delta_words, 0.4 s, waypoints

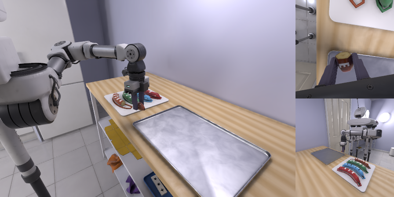R -46 294 549, 1 100 0, 57 0 82, 33. Base. Camera 379, -1 43 90, 100 2 0

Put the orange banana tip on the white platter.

R left 66 down 9 away 103 ccw 3 tipleft 1 close 1 B500500500
